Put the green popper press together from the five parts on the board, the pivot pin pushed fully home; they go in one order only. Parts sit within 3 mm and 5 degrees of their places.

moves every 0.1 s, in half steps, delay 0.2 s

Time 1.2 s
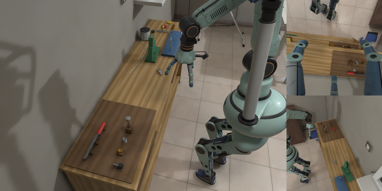C544 R543676470499600500436500423142t500418647i571541647m429541647e620573484

hold
B503500505
B512500517
B523499533
B534499548
B542500559
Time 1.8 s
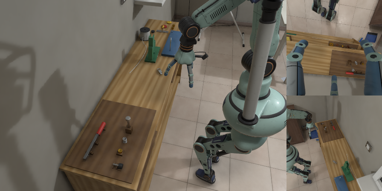C544 R542676468499600501439500421142t500418647i571541647m429541647e618573485

B547501565
B549501569
B547501567
B542501561
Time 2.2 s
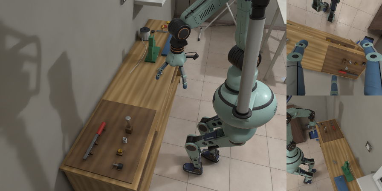C544 R532676465499600500452500412142t500418647i571541647m429541647e604573494

B534500550
B524500536
B513500519
hold
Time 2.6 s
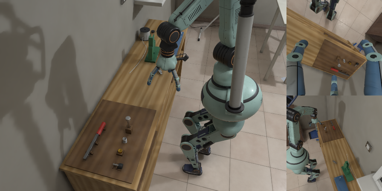C544 R520676458499600500470500405142t500418647i571541647m429541647e588573500

hold
hold
hold
hold
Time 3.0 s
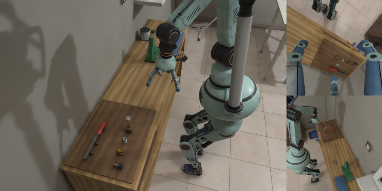C544 R520676457499600500472500404142t500418647i571541647m429541647e584573501

hold
hold
R490510490t500505500i495497500m505497500
R475520478t500512500i490494500m510494500
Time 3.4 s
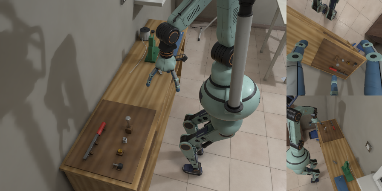C544 R520676457499600500472500404142t500418647i571541647m429541647e585573501

R457536462i490494500m510494500
R443550449500498500500t500509499i491495499m509495499
R435556441t500506500i491495500m509495500
R432558437500498500500t500506500i490495500m510495500
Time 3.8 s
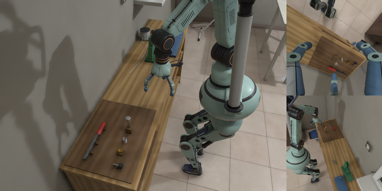C544 R513682451500600500472500404124t500430647i561535647m440535647e577575496

R431560436t500506500i490494500m510494500
R431562436498498501500t500507500i490494500m510494500
R431562439t500508500i490494500m510494500
R432560440t500508500i490494500m510494500
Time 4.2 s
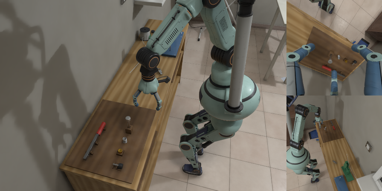C544 R499695438500600501474501404101t500437647i549528647m451528647e559583483

R432560437498498501500t500508500i490494500m510494500
R432560437t500508500i490494500m510494500
R433562439493498505500t500509500i489494500m511494500
R435564441489498505500t500511500i489494500m511494500
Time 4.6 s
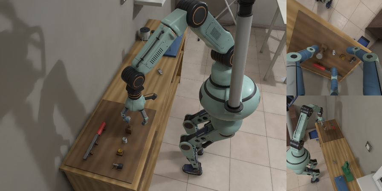C544 R484708424501600501475501403077t500447647i538522647m463522647e544597471

R436566442486498505500t500512500i495497500m505497500
R438568446486498505500t500512500i495497500m505497500
R450570456489500505500t500512500
R463568467492500503500t500503499i493496498m507496498
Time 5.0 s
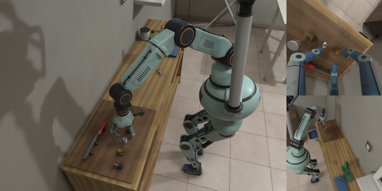C544 R470722411499600494476494403052t500461647i527516647m473516647e533614462

R477552482495500503500t500512496i482490492m518490492
R490534492t500504499i496498499m504498499
R499516498t500510498i492496497m508495497
Rt500498502i510506504m490506504
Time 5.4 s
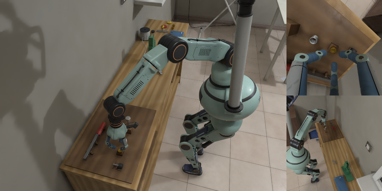C544 R464734405498599490476490403035t500469646i520511645m480511645e527629457

R500500500t500497502
hold
R500502500
R502512499
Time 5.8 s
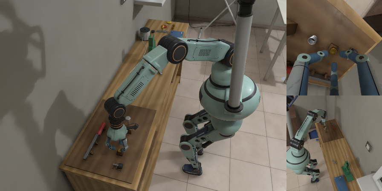C544 R463736405497599489476489403037t500472646i522513646m478513646e526630457

R503524501
R503532501
R501534502t500505500i496497500m504497500
R500524500
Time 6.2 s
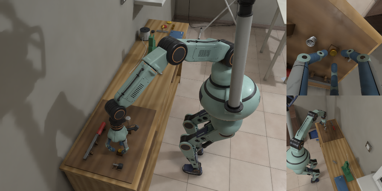C544 R464739405497599489476489403041t500472647i524514646m476514646e526632456

R500514500t500505500i496497500m504497500
R500508500t500505500i496498500m504498500
Rt500505500i496498500m504498500
Rt500505500i496498500m504498500
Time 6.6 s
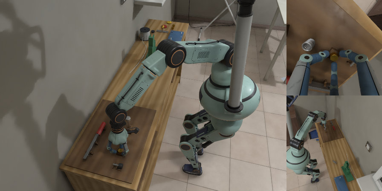C544 R464745405497599489477489403031t500477647i521512647m479512647e525635456

Rt500501499i499499499m501499499
Rt500505498i494496497m506496497
Rt500506497i492496496m507496496
Rt500507498i492496497m508496497
Rt500506498m506497498
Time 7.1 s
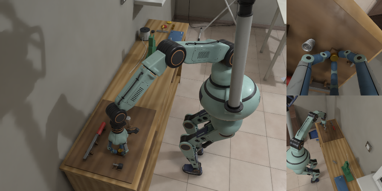C544 R464745405497599489476489403024t500480646i518510646m483510646e525635456

Rt500506497i493496497m507496497
Rt500507497i492495496m508496496
R500500500t500508497i491494496m509495496
R500496500t500505498i494496497m506496497
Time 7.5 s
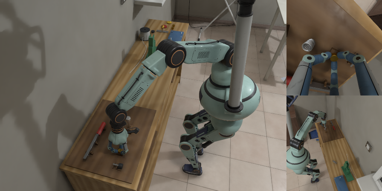C544 R464745405497599489476489403018t500483646i515509645m486508645e525635456

R500490500
R500480500
R500472500m506497497
R500470500
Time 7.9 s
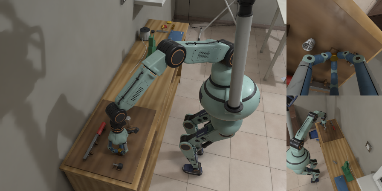C544 R464744405497599489477489403018t500483646i515508645m486508645e525634456

R500474500
R500486500
R500496500
hold
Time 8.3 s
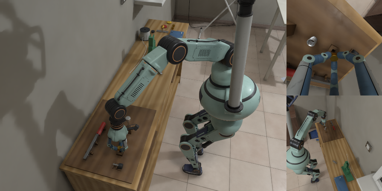C544 R464738405497599489476489403018t500483646i515508645m486508645e526631457

hold
R498486508
R497470524
R493456553503500498500
R488450581509500496500
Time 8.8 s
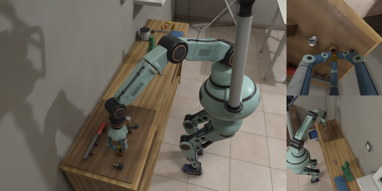C544 R464737406497599489477489403018t500483646i515508645m486508645e526629457

R487452594512500496500t500506497i493495496
R489454600512500496500t500507497i492494496m508495496
R493458602510500498500t500508496i490494494m509495495
R494460604508500497500t500509496i490493494m510494495
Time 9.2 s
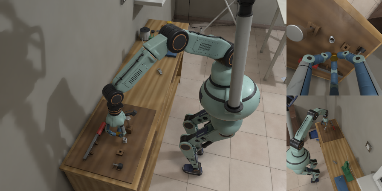C544 R461726422498600494476494403018t500483646i515508645m486508645e527621465

R497464604
R500466609
R504468607t500507497i491495496m508496496
R506468608t500509496i490494495m509495495
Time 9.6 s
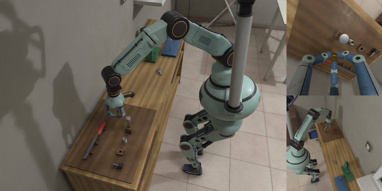C544 R460718445500600499476499403017t500483646i514508645m486508645e529611477

R510470605
R512472609
R514474605t500507497i491494495m508495496
R515474609t500508496i490493494m509495495
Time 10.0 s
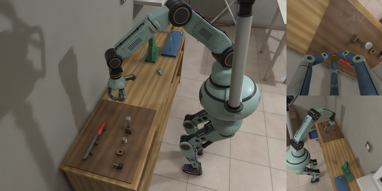C544 R461711468500600499476499403017t500483646i515508645m486508645e533603489

R517476610
R519476608t500507497i492495496m507496497
R521478607t500506498i493496497m506497498
R521480607t500507497i492495496m507496497
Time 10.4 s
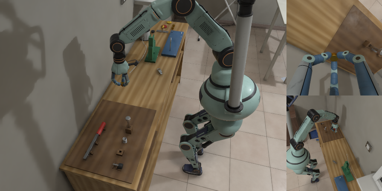C544 R464706489500600499476499403017t500483646i515508645m486508645e539597499

R522480609t500506498i493495497m506496497
R522480606t500506497
R525482607i494496497
R525484607i493495496
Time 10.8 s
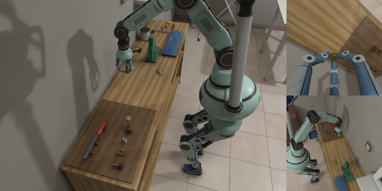C544 R468701513500600499476499403017t500483646i515508645m486508645e543593508

R526484608501500502500
R525484607
R527484606i494496497m506497497
R529486609
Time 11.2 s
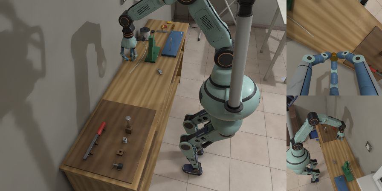C544 R475697539500600499476499403017t500483646i515508645m486508645e547591516

R529488609
R528490607
R530492606t500507497i492494496m508495496
R531492605t500506497i493495496m507496496
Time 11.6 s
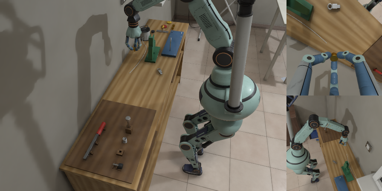C544 R481694563500600500476499403017t500483646i515508645m486508645e549592525

R532494607t500506498i494496497m506497497
R532496607m506496497
R535500607m505497497
R535502607
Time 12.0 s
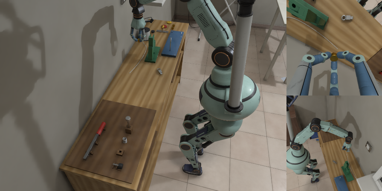C544 R487692586500600500476500403017t500482646i515508645m486508645e550596535

R537508606t500507497i492495496m507496497
R541512605t500506497i493495496
R543520601i494495496m506497497
R544528599i494496497
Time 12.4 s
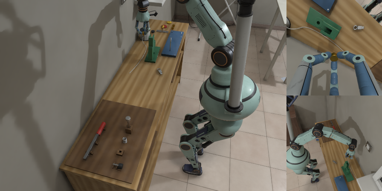C544 R495693610500600500476500403017t500483646i515508645m486508645e551604548

R544542589500500500500t500507497i493495496m507496496
R543556577498500501500t500508496i491494495m508495495
R541574559t500509496i490493495m509494495
R536586538498500501500
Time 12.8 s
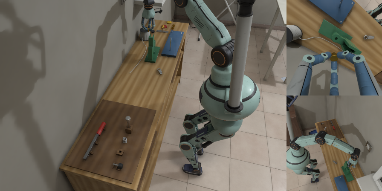C544 R505699631500600499476499403017t500483646i515508645m486508645e553616561

R528598519498500501500
R519608506498500501500
R509600496
R505590489
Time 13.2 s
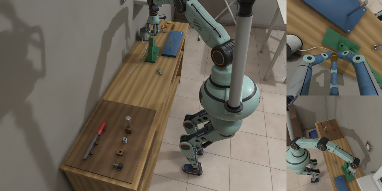C544 R513718640500600497476497403017t500483646i515508645m486507645e554628570

R499564488
R497536492
R498516494t500507497i492495496m507496497
R499504498t500506498i494496497m505497498
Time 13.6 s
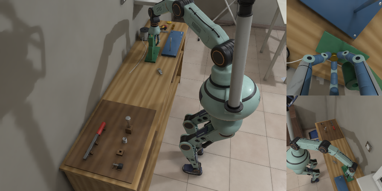C544 R514736639500600496476496403017t500483646i515508645m486507645e553635573

hold
hold
R499500491498500501500t500506497
R498500480494500502500
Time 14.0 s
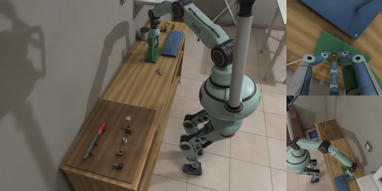C544 R514739638499600497476497403017t500483646i515508645m486508645e552636573

R496500473491500501500
R493502473490500502500
R493502473490500502500
R495500479490500502500
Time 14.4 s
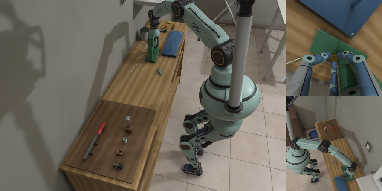C544 R514739634499600493476493403018t500483646i515508645m486508645e552634572

R496500483492500503500
R499502491
R499502496
R499504498
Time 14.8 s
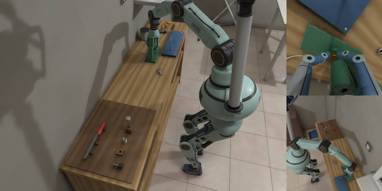C544 R512739629497599486476486404018t500483646i515508645m486508645e552634572

R500508500
R500512500
R500512500
R500512500
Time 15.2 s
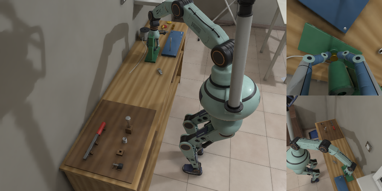C544 R512740629497599486476486404018t500483646i515508645m486508645e552635572

R500508500
hold
Rt500506497i493494496m507495496
Rt500507497i491493495m508494496
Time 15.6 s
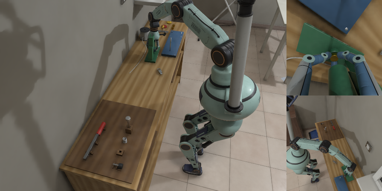C544 R512742629496599486476486404017t500483646i515508645m486508645e552636572

Rt500506497i493495496m507496496
Rt500502499i498498499m502499499
Rt500499500i501501500m499501500
Rt500497500i503502500m497502500
Rt500494500i504502500m495502500
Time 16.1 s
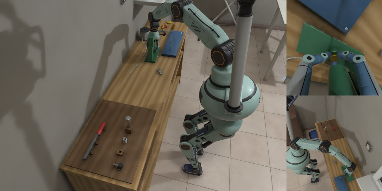C544 R512742629496599486476486404018t500483645i515509645m486508645e552636572

Rt500488502i509505501m491505501
Rt500487502i507504501
Rt500493501
Rt500499500
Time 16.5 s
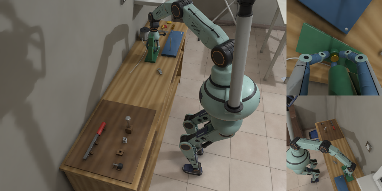C544 R512743629497599486476486404033t500474646i521512646m479512646e552636572

hold
hold
R501490509
R505484521502500499500
R509486535510500498500
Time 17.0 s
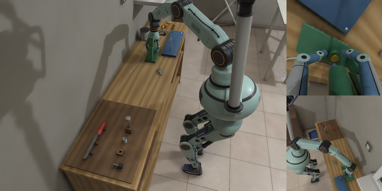C544 R512742629497599486476485404041t500471646i524514646m476514646e552636572

R512490545518500495500
R512492545517500496500
R514490541512500496500
R522478536
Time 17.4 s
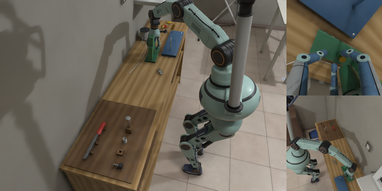C544 R514739637499600494476494403041t500471646i524514646m476514646e553636573

R534460528503504501500
R546434510503508501500
R553416485503510498500
R549412459503510498500
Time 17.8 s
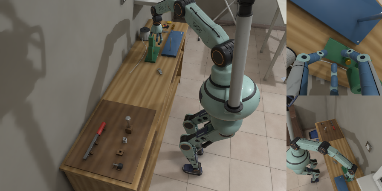C544 R520733644499600498474498403041t500471646i524514646m476514646e556635575

R540420438502510499500
R531428422502512499500
R521438410499512498500
R511448403499512498500
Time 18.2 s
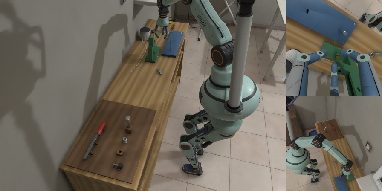C544 R530715634499600501467501406041t500471646i524514646m476514646e561613565

R503456396499512498500
R495462391497512499500
R489468389496512498500
R484474389496512498500
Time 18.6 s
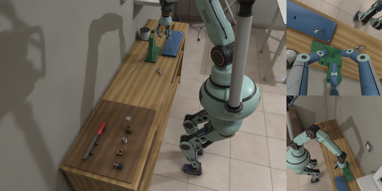C544 R532704613500600502458502409041t500471646i524514646m476514646e565595549

R480478387497512499500
R477482389497510499500
R473484387497510499500
R473488390497512499500
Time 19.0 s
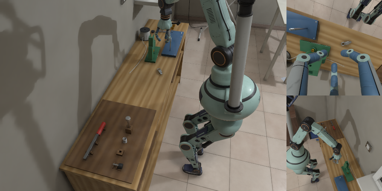C544 R529699593500600502451501413041t500471646i524514646m476514646e568585532

R471490388497512499500
R470492390498512501500
R467492389498512501500
R467494389497512499500
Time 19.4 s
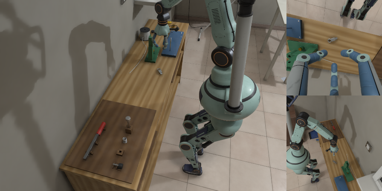C544 R523695566500600501443501418041t500471646i524514646m476514646e572579519

R465496390497512499500
R464498389497512499500
R464498389497512499500
R464500391498510501500
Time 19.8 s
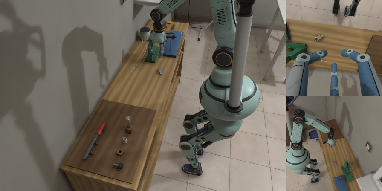C544 R516694542500600502436501423041t500471646i524514646m476514646e575576510

R462502392498510501500
R462502392497512499500
R461502391497512499500
R461504391498512501500
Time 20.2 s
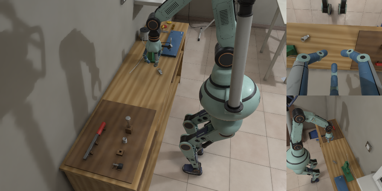C544 R508694519500600502430501429041t500471646i524514646m476514646e575576506

R461506391497512502500
R461508391496512501500
R459510392497512499500
R459512392498512501500
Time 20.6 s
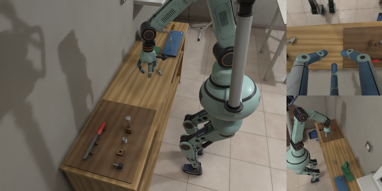C544 R500695495499600501424500436041t500471646i524514646m476514646e569577502

R458514390498510501500
R459516392498510501500
R459518395498512501500
R458522393497512499500
